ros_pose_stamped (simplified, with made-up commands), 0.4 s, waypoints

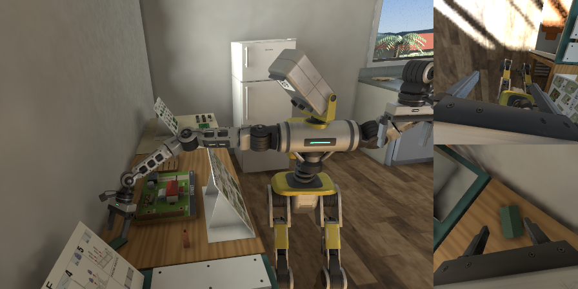R 263 -798 848, 42 -24 -88, -51 -86 -1, 74. L 290 181 1208, 0 0 -100, 0 -100 0, 110. Base. Camera 1050 -318 1540, -92 -8 -39, -6 100 -5
right_pose: {position: {x: 0.2631, y: -0.7978, z: 0.8485}, orientation: {x: 0.934, y: -0.256, z: 0.241, w: 0.063}}
right_gripper: {position: 0.0743}
left_pose: {position: {x: 0.2896, y: 0.1813, z: 1.2081}, orientation: {x: 1.000, y: 0.000, z: 0.000, w: 0.001}}
left_gripper: {position: 0.1100}
base: {forward: 0.0000, left: 0.0000, turn_left: 0.000}

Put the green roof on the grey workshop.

right_pose: {position: {x: 0.2641, y: -0.8011, z: 0.8281}, orientation: {x: 0.927, y: -0.272, z: 0.248, w: 0.073}}
left_pose: {position: {x: 0.2894, y: 0.1814, z: 1.2081}, orientation: {x: 1.000, y: 0.000, z: 0.000, w: 0.000}}
base: {forward: -0.0001, left: 0.0000, turn_left: 0.000}
